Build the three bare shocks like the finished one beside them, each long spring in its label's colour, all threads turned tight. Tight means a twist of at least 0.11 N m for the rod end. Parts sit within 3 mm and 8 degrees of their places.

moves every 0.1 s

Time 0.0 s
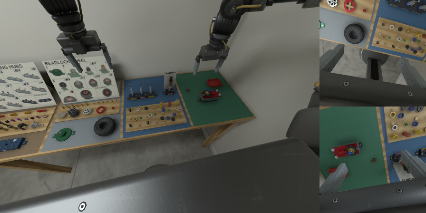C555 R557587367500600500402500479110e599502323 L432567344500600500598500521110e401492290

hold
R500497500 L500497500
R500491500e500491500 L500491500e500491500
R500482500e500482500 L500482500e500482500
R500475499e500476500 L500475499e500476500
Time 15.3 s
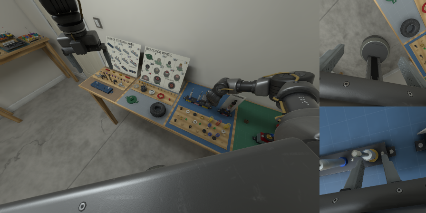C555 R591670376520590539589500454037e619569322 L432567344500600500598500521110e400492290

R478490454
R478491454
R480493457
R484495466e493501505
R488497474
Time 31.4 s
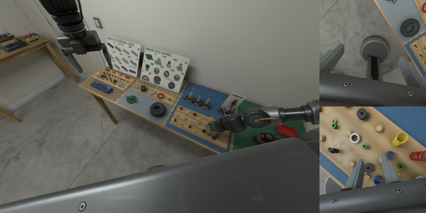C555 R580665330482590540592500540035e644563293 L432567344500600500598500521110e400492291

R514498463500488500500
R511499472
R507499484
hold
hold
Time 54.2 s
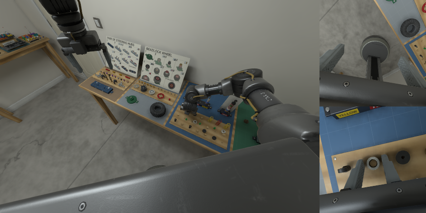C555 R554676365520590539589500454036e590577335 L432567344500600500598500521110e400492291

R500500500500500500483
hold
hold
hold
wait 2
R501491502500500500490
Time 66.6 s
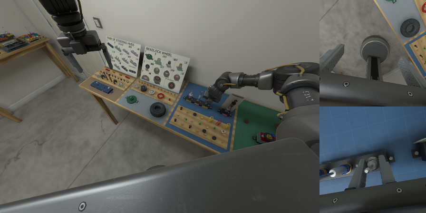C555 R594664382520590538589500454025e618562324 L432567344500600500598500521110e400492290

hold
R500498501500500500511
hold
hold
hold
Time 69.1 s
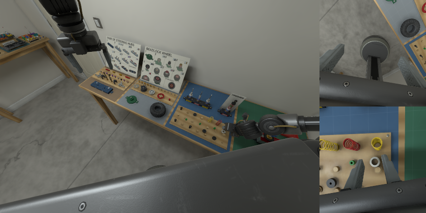C555 R611666324512590542596500472036e651558280 L432567344500600500598500521110e400492290

hold
R500513501
R499526501
R499529500e492519513
R500522500
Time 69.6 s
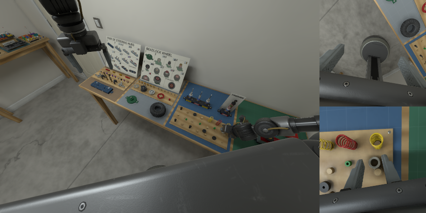C555 R611674324512590542596500472036e648563285 L432567344500600500598500521110e400492290

R500513498
R500504499
hold
hold
R500500500500500500483
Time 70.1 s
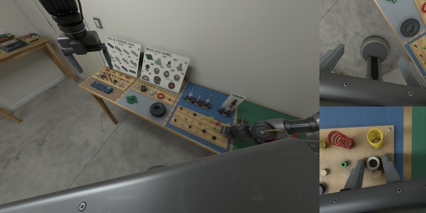C555 R611678324512590542596500472036e648565286 L432567344500600500598500521110e400492291

R500500500
hold
hold
R500497500
R499482500
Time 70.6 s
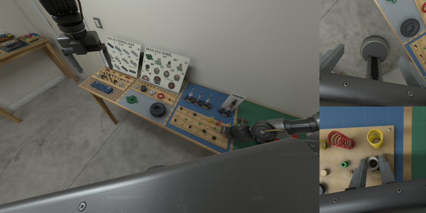C555 R611677324512590542596501472025e648565285 L432567344500600500598500521110e400492291

R498465502500500500490
R495456510500502500500
R490456520500503500500
R485466533500504499500
R481476543499505499500
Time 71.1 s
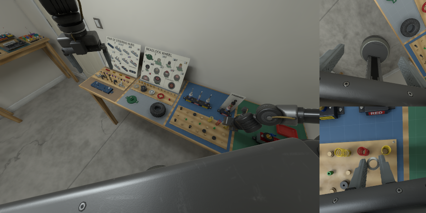C555 R607658332513590542595501469025e649558285 L432567345500600500598500521110e400492291

R478482549499505499500e475503552
R477484550500505499500e472500552
R477484549500505500500e470498547
R477484548500505500500e469496544
R477484547500504500500e468494540
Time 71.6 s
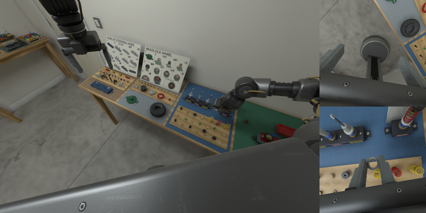C555 R595649356517590540592500461025e635558308 L432567344500600500598500521110e400492291

R476484547500504499500
R476484548500504500500
R476486548500504500500
R478490545501503500500
R480494540501502500500
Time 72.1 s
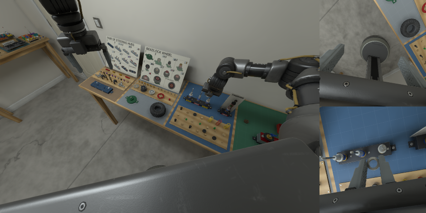C555 R583642380520590539589500455025e618555325 L432567344500600500598500521110e401492290

R485498531
R490501522
R495502511
hold
hold
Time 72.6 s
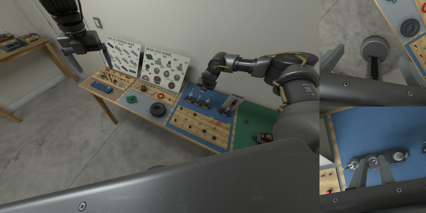C555 R578642390520590539589500454025e610556330 L432567344500600500598500521110e401492290

hold
hold
R500512500
R499525501e492511503
R499532501
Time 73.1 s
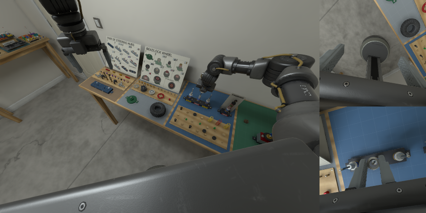C555 R578647390520590539589500454025e609559331 L432567344500600500598500521110e401492291

R499530501500500500500
R501529499
R500525499
R499522499
R499524499
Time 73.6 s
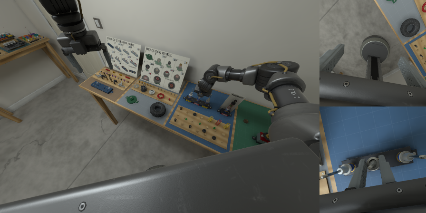C555 R578659392521589540589500454025e607565332 L432567345500600500598500521110e401492292

R500522500
R500512501
hold
hold
R500498501501501500510
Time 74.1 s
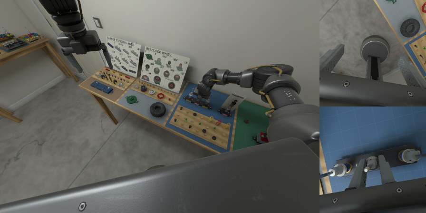C555 R578664390520590538589500454025e605568331 L432567344500600500598500521110e400492291

hold
R500500501500500500500
hold
R499498498
R494490487
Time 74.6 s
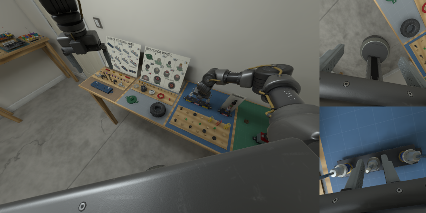C555 R578664390520590539589500454035e605568331 L432567344500600500598500521110e400492290

R488483474
R487484461
R489491453
R493500449e509501494
R497507448e506505494
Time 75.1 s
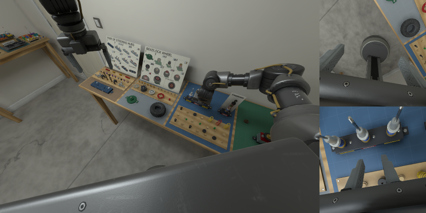C555 R573658371520590539589501454035e611566329 L432567344500600500598500521110e401492291

R499510447e505507495
R499511447e503510496
R499510451e495504502
R498509454e488500508
R499506464e485497510
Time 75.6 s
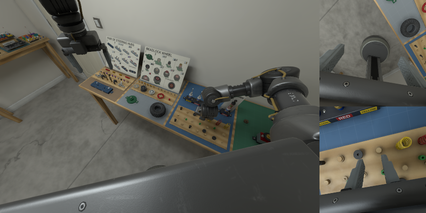C555 R572663345520590539589501454035e610569328 L432567344500600500598500521110e400492291

R499506472e487503507
R500503485e493502504
hold
hold
hold
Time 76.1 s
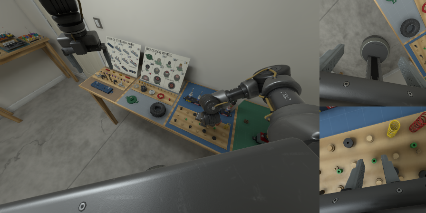C555 R572665337520590539589500454035e607569330 L432567344500600500598500521110e400492291

R500513501500500500488
R499526502
R500529501
R500523501
R500513500
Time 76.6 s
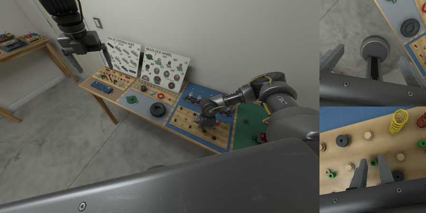C555 R572675338520590539589500454023e607576328 L432567344500600500598500521110e400492290

hold
hold
hold
hold
hold
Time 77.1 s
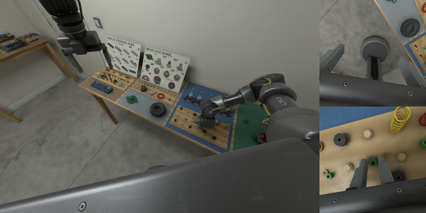C555 R572676338520590539589500454023e608577327 L432567344500600500598500521110e400492291

R501500500500500500486
hold
hold
hold
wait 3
R499500500500500500490
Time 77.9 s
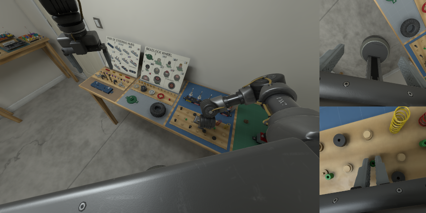C555 R572676338520590539589500454012e608577327 L432567344500600500598500521110e400492291

hold
hold
hold
hold
R501491502
R503477505
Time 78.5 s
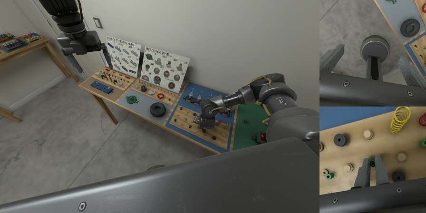C555 R572675338520590539589500454012e608576327 L432567344500600500598500521110e400492291

R507467515
R513466526
R518467535
R520469537e521470491
R519469537
